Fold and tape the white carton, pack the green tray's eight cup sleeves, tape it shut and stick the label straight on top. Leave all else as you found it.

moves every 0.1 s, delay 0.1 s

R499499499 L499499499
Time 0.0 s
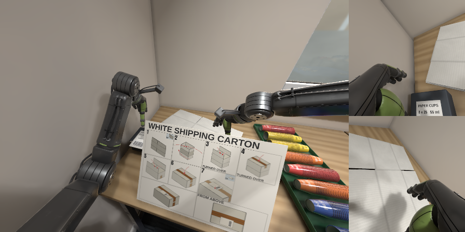C535 R557592348499600501487499599096t515488623i521606624m504606625r487607622l472604602e611513275 L467583366500600500513500401096t515512623i521394624m504394625r487393622l472396602e445592298 E493535

E490501
E467502
E433504
E401506
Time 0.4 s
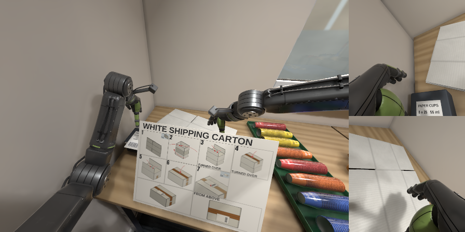C535 R542592353499600500475499597096t515488623i521606624m504606625r487607622l472604602e605513288 L451583360500600500525500403096t515512623i521394624m504394625r487393622l472396602e437591291 E486535

E379508
E371509
E380508
E403506
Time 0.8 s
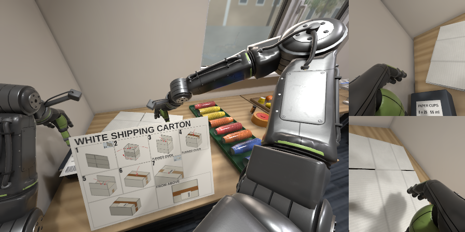C538 R473591355499600500429499571096t515488623i521606624m504606625r487607622l472604602e561512330 L392582314500600500571500430096t515512623i521394624m504394625r487393622l472396602e415591248 E455537

E438504
hold
hold
hold
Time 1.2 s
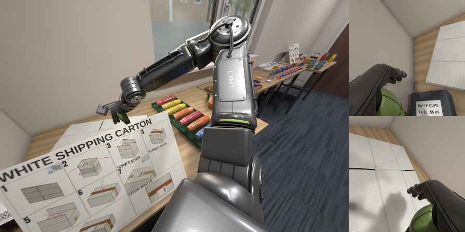C538 R447591345499600500416499554096t515488623i521606624m504606625r487607622l472604602e538512340 L376581289500600500584500446096t515512623i521394624m504394625r487393622l472396602e413590228 E443538

hold
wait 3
E513500
E539500
E573500
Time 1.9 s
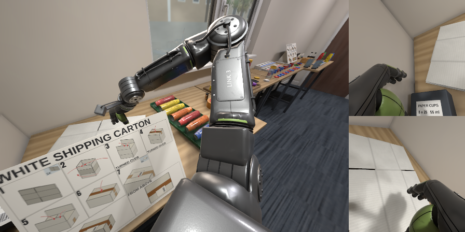C538 R450591346499600500417499556096t515488623i521606624m504606625r487607622l472604602e541512339 L377581292500600500583500444096t515512623i521394624m504394625r487393622l472396602e413590230 E444538

E605500
E626500
E633500
E624500
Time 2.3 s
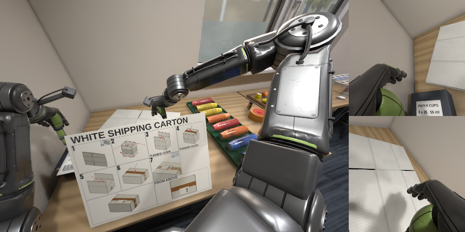C538 R507591359499600500450499587096t515488623i521606624m504606625r487607622l472604602e585512313 L417581341499600500550500414096t515512623i521394624m504394625r487393622l472396602e423590270 E470538

E600500
E565500
hold
hold
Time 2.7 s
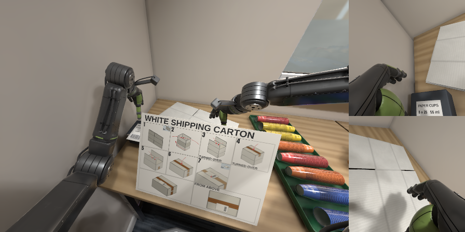C538 R559591347499600501489499599096t515488623i521606624m504606625r487607622l472604602e612512273 L470581367500600500512500401096t515512623i521394624m504394625r487393622l472396602e446590300 E494538

hold
hold
hold
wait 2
R499496499 L499497499
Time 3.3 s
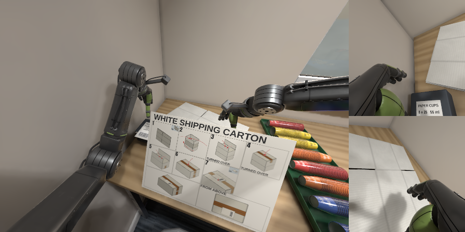C538 R562591346499600501492499600096t515488623i521606624m504606625r487607622l472604602e613512270 L474581368500600500509500400096t515512623i521394624m504394625r487393622l472396602e448590302 E495538

R499492499e500493500 L499492499e500493500
R499486499e500486501 L499486499e500487500
R499480499e500481501 L499480499e500481500
R499476499e500479499 L499476498e501478501
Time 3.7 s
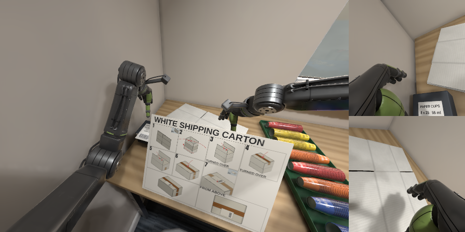C538 R562590346499600501492499600096t515488623i521606624m504606625r487607622l472604602e613512270 L474581368500600500509500400096t515512623i521394624m504394625r487393622l472396602e448591302 E495538

R500474499e500479498 L499475498e501477501
R500476498e500480499 L499476499e501477501
R499478499e500480501 L499478499e500479500
R499479499e500480501 L499478499e500479500
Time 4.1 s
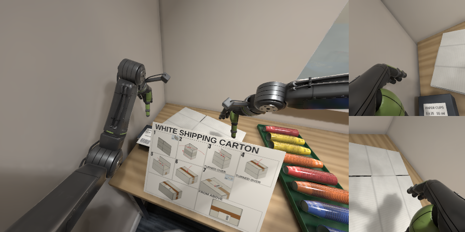C538 R562589345499600501492499600096t515488623i521606624m504606625r487607622l472604602e614512269 L474580367500600500509500400096t515512623i521394624m504394625r487393622l472396602e448590302 E495538

R499478499e500480501 L499479499e500479500
R499478499e500480501 L499479499e500479500
R499478499e499479501 L499478499e500479500
R499479498e499479501 L499478499e500479500
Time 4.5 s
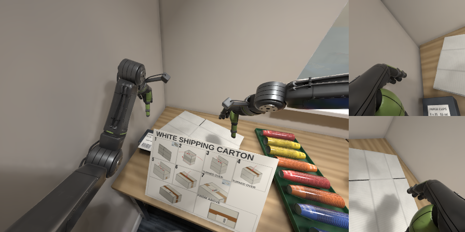C538 R562589346499600501492499600096t515488623i521606624m504606625r487607622l472604602e614511269 L474580367500600500509500400096t515512623i521394624m504394625r487393622l472396602e448589302 E495538

R499479498e500480501 L499479499e500480500
R499478499e500480501 L499479498e500480500
R499479499e499480502 L499479498e500480500
R499479499e499480502 L499480499e500480500
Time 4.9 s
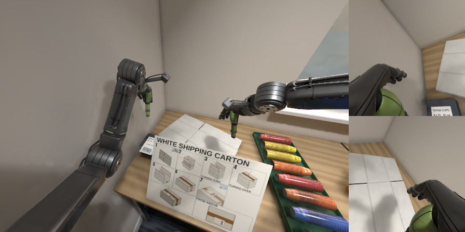C538 R562589345499600501492499600096t515488623i521606624m504606625r487607622l472604602e614511269 L474580367500600500509500400096t515512623i521394624m504394625r487393622l472396602e448589302 E495538

R499479498e500480502 L499480499e500480500
R499481499e500480503 L499482499e500482499
R499487499e499484504 L499486498e500486498
R499493499e499491503 L499492498
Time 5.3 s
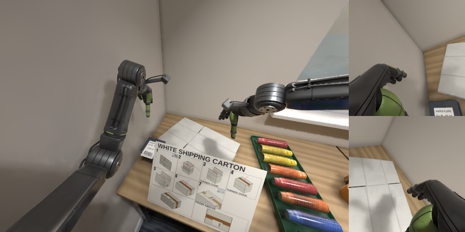C538 R562590345499600501492499600096t515488623i521606624m504606625r487607622l472604602e614511270 L474581367500600500509500400096t515512623i521394624m504394625r487393622l472396602e448590301 E495538

hold
hold
hold
hold
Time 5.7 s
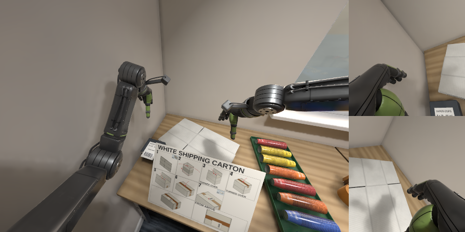C538 R562591345499600501492499600096t515488623i521606624m504606625r487607622l472604602e614511270 L474581367500600500509500400096t515512623i521394624m504394625r487393622l472396602e448590301 E495538

hold
L499499499 B498500496
B491499487
B482498474
B473497461
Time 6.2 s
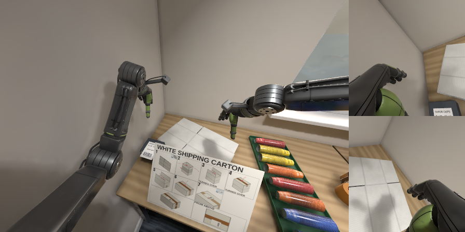C539 R562591345500600500492500600096t515488623i521606624m504606625r487607622l472604602e614511268 L474582367500600500509500400096t515512623i521394624m504394625r487393622l472396602e449590300 E495538

B466496450
B459496441
B454496434
B451497429
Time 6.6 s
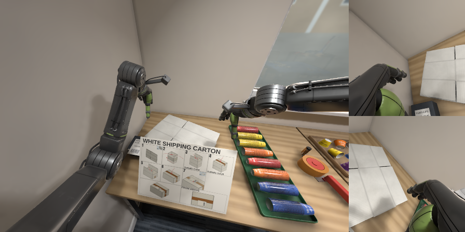C538 R562591344499600501492499600096t515488623i521606624m504606625r487607622l472604602e615511263 L474581366499600500509500400096t515512623i521394624m504394625r487393622l472396602e451590299 E495538

B450497426
B450497426
B451496427
R499499499 B454496432
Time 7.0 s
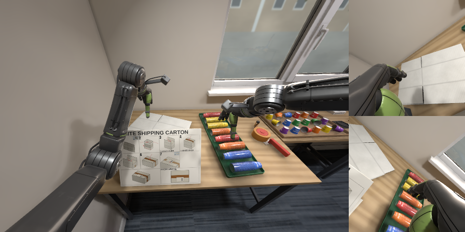C538 R562591345499600501492499600096t515488623i521606624m504606625r487607622l472604602e613511270 L473581367500600500509500400096t515512623i521394624m504394625r487393622l472396602e448590301 E495538

B459497439
B464497448
B472497459
B480498470
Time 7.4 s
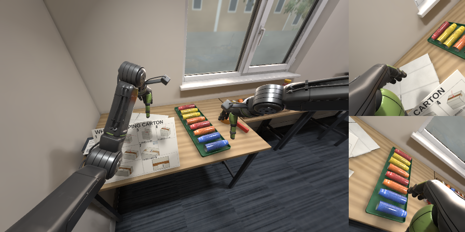C538 R561591346499600501492499600096t515488623i521606624m504606625r487607622l472604602e613511269 L473581368499600500509500400096t515512623i521394624m504394625r487393622l472396602e449590302 E495538

B489499482
hold
hold
hold
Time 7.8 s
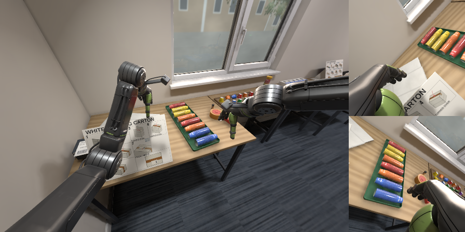C538 R562591346499600501492499600096t515488623i521606624m504606625r487607622l472604602e613511271 L473581368499600500509500400096t515512623i521394624m504394625r487393622l472396602e448590302 E495538

hold
hold
hold
hold
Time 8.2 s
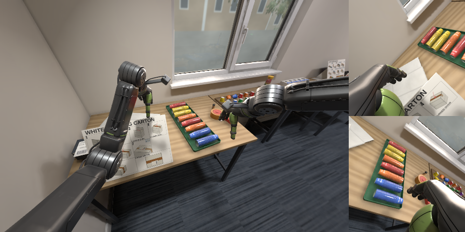C538 R562591345499600501492499600096t515488623i521606624m504606625r487607622l472604602e614511269 L474581367500600500509500400096t515512623i521394624m504394625r487393622l472396602e448590301 E495538

hold
hold
hold
hold
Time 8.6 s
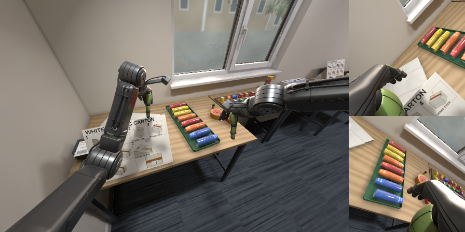C538 R562591345499600501492499600096t515488623i521606624m504606625r487607622l472604602e614511270 L474581367500600500509500400096t515512623i521394624m504394625r487393622l472396602e448590301 E495538

R502497498
R507496500501501500500
R514494502503503500500
R520492503503504499500e512509490
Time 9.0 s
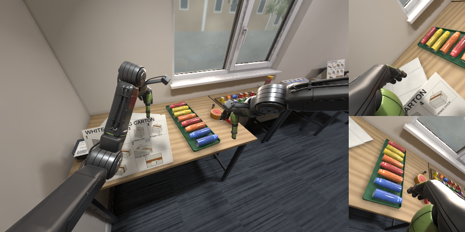C538 R564590345499600501492499600096t515488623i521606624m504606625r487607622l472604602e615512269 L474581367500600500509500400096t515512623i521394624m504394625r487393622l472396602e448590301 E495538

R525492503503504499500e515512488
R530492503504505499500e518515485
R534492502505506499500e520519483
R538494501504507500500e521523481
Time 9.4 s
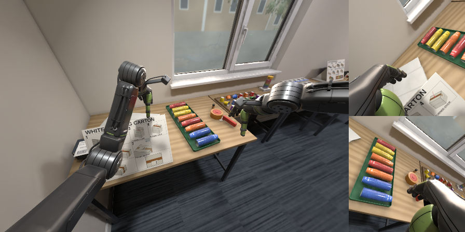C538 R577587348501600507500493600096t515488623i521606624m504606625r487607622l472604602e624520260 L474581367500600500509500400096t515512623i521394624m504394625r487393622l472396602e448590301 E495538

R539497500504507500500e521528481
R539501498503507500500e520533482
R537505497502506500500e519539483
R533511496502506501500e516543486
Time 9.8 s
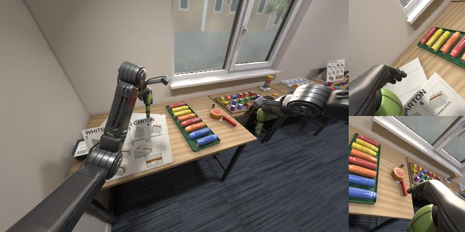C538 R592586348501599512510488599096t515488623i521606624m504606625r487607622l472604602e631530254 L474582367500600500509500400096t515512623i521394624m504394625r487393622l472396602e448591301 E495538

R527516497501505502500e513547490
R520520498499503502500e509551496
R512525499498502502500e505552500 Le501500500
R502527502498500502500e500552505 Le500500500
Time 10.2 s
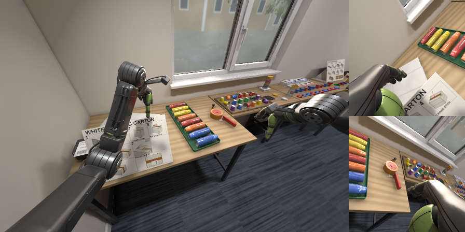C538 R606595348498599513517488598096t515488623i521606624m504606625r487607622l472604602e637558249 L473581367500600500509500400096t515512623i521394624m504394625r487393622l472396602e448591301 E495538

R493528505498498503500e495554510
R481528510499494503500e489557518
R472528511498493502500e484554523
R466521513498492501500e480546527
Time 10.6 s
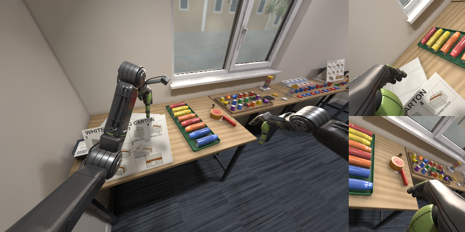C538 R603607351493599510514491599096t515488623i521606624m504606625r487607622l472604602e635575253 L473581367500600500509500400096t515512623i521394624m504394625r487393622l472396602e448590301 E495538

R459516514498490501500e476540531
R455512515499489500500e473535532
R452507514500488499500e471529532
R451502513500488499500e469523533
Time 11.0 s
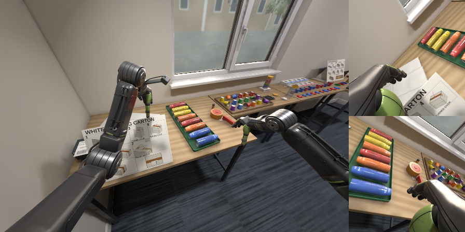C538 R586615357491599505500494600096t515488623i521606624m504606625r487607622l472604602e625593266 L473581367500600500509500400096t515512623i521394624m504394625r487393622l472396602e448590301 E495538

R451498512500489498500e469517532
R453495510501489497500e470513530
R457493508502489497500e473509526
R461492505502490498500e475506522
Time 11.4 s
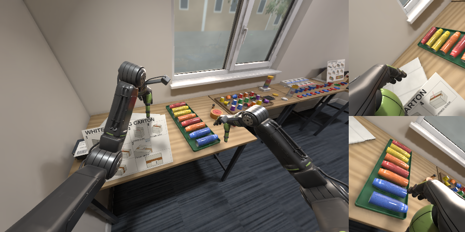C538 R563615363494600504480495598096t515488623i521606624m504606625r487607622l472604602e609602282 L474581367500600500509500400096t515512623i521394624m504394625r487393622l472396602e448590301 E495538

R466491504502492498500e478503519
R472492503502493498500e481501516
R480493501501495498500e485501512
R487495500501497499500
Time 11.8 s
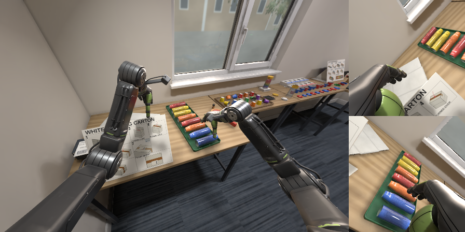C538 R550612365497600506469493595096t515488623i521606624m504606625r487607622l472604602e602603288 L474581367500600500509500400096t515512623i521394624m504394625r487393622l472396602e448590301 E495538

R492497499
hold
hold
hold
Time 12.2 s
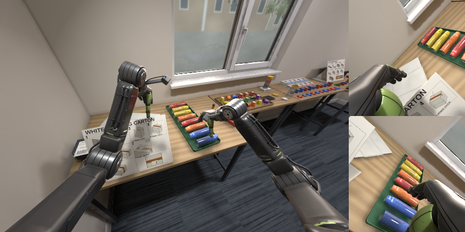C538 R547611365497600507466493594096t515488623i521606624m504606625r487607622l472604602e600603290 L474581367500600500509500400096t515512623i521394624m504394625r487393622l472396602e448590301 E495538

hold
hold
R499498498
hold
R499498498
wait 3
Rt500498500i500503499m500501500
Rt500491496i500511495m500507497r500504498l500501499
Rt500484491i500516491m500512493r500511494l499507495
Rt503480486i500519485m500519486r500515490l499511492
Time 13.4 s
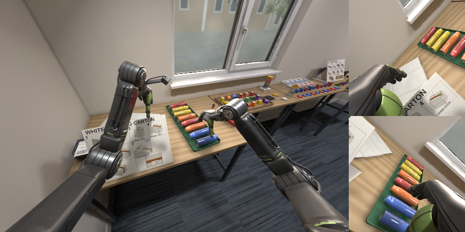C538 R547611365497600507466493594096t515482621i521612622m504610624r487609621l472604602e600603290 L474581367500600500509500400096t515512623i521394624m504394625r487393622l472396602e448590301 E495538

Rt499484487i500515488m500513489r500515489l498518484
Rt500491491i500510490m500510491
Rt497497497i500504495m500506495r500508493
Rt500499499r500506495
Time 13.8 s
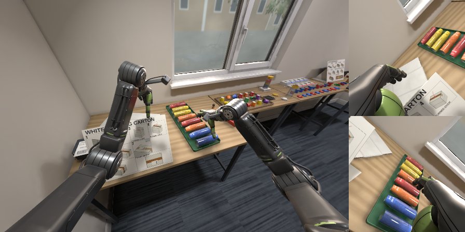C538 R547611365497600507466493594096t515464607i521629608m504627610r487626609l471619590e600603290 L474581367500600500509500400096t515512623i521394624m504394625r487393622l472396602e448590301 E495538

Rl499504496
Le489496501
Rl499504496 Le476489503
Rl499503496 Le469484503
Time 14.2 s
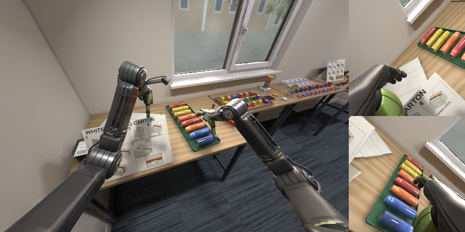C538 R547611365497600507466493594096t515464606i521629607m504630608r487631605l470622587e600603290 L474581367499600500509500400096t515512623i521394624m504394625r487393622l472396602e443588301 E495538

Le469481503
Le471479502
L500499498e473477501
Le473475499
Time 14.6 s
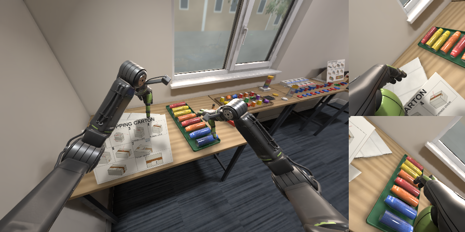C538 R547611365497600507466493594096t515464606i521629607m504630608r487631605l469625583e600603290 L474581367499600500509500400096t515512623i521394624m504394625r487393622l472396602e433582302 E495538

Le476472499
Le478470498
Le483471498
Le485470497
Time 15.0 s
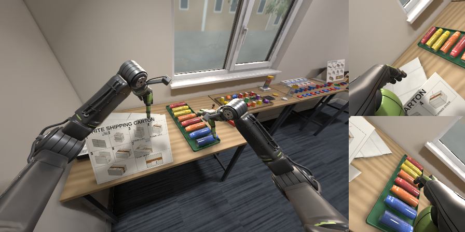C538 R547611365497600507466493594096t515464606i521629607m504630608r487631605l469625583e600603290 L474581367499600500509500400096t515512623i521394624m504394625r487393622l472396602e422570301 E495538

L499499499e489476497
hold
R499498499
hold
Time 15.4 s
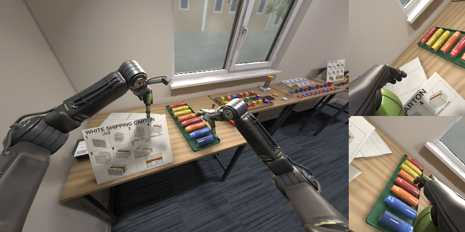C538 R547611365497600507466493594096t515464606i521629607m504630608r487631605l469625583e600603290 L474581367500600500509500400096t515512623i521394624m504394625r487393622l472396602e417560300 E495538

hold
L485500503496499500500t500496501i500504501m500505500r500505500l500503502
L471502508492498499500t500489501i500512501m500512500r500512500l500509505
L464503511490497498500i500514501m500512500r500512500
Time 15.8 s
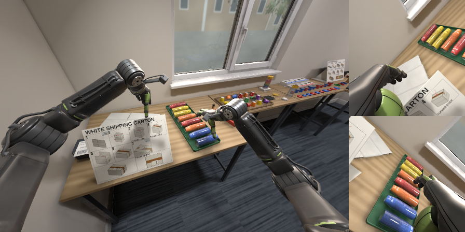C538 R547611365497600507466493594096t515464606i521629607m504630608r487631605l469625583e600603290 L470582368500600496510496401096t515510624i521397625m504397625r488396622l472397603e417560300 E495538

L462504512490497498500t500487500i500511500m500512500r500512500l501509504
L461504513490497498500t500488500i500511500m500512500r500512500l501510503
L463504512490497499500i500504500m500508500r500507500
L467503510491497499500t500489500i500506500m500503500r500506500l500507501
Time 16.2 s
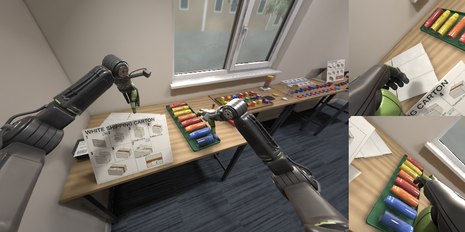C538 R547611365497600507466493594096t515464606i521629607m504630608r487631605l469625583e600603290 L452584374504598478515478404063t515492624i521415626m504414625r488414622l473412609e416559299 E495538

L471503509492497499500t500496500m500504500r500504500l500504500
L475502508493497499500t500498500i500504500
L479502506494498500500t501487499i500506500m500505500r500502500
L487501503t499500500i500500499m500501500
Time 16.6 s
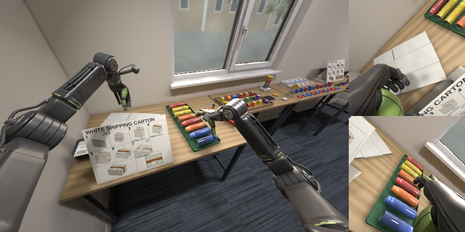C538 R547611365497600507466493594096t515464606i521629607m504630608r487631605l469625583e600603290 L441585377507595468518467407055t515487624i521418626m504418625r488417622l473416609e418556301 E495538

Lt500503500i500499500
L500498498500500500500i500498500
Lt500503500
hold
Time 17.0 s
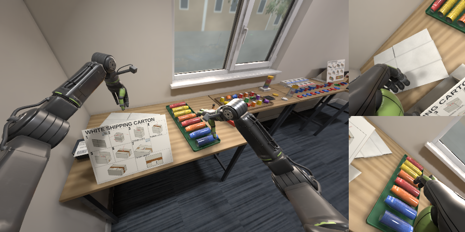C538 R547611365497600507466493594096t515464606i521629607m504630608r487631605l469625583e600603290 L439586378507594466518465408054t515487624i521418625m504418625r488418622l473416609e420555301 E495538

hold
hold
hold
L500498497
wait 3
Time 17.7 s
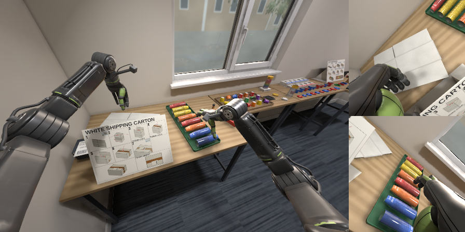C538 R547611365497600507466493594096t515464606i521629607m504630608r487631605l469625583e600603290 L439585378507594466518466408054t515488624i521418625m504418625r488418622l473416609e420555301 E495538

L500513492
L501526485t500499500r500503500l500503500
L502530482t500491500i500504500m500502500e480522490
L504527482t500495500i500505500m500505500r500504500l500504500e483518490
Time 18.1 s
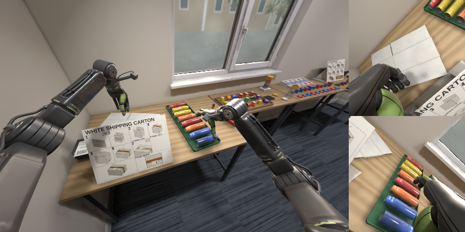C538 R547611365497600507466493594096t515464606i521629607m504630608r487631605l469625583e600603290 L440593374506594466518466408054t515487624i521419625m504418625r488420622l473418609e416560299 E495538

L504525484t500496500i500505500m500505500r500504500l500504500e488517492
L504521487t500496500i500505500m500505500r500505500l500505500e492514494
L504516490i500505500m500505500r500505500l500505500
L503511492t500496500i500503500m500502500r500506500l500505500
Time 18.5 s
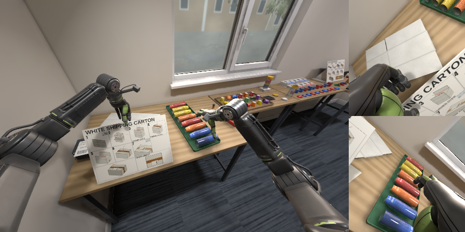C538 R547611365497600507466493594096t515464606i521629607m504630608r487631605l469625583e600603290 L442604368506594466518466408041t515480624i521425625m504424625r488425622l473423609e409567295 E495538

L501506494t501484496i500509498m500505498r500506500l500505500
L500503496t500498500i500502500m500501500r500504500
Lt501486496i500508498m500505499
Lt499505502i500500501m500503501
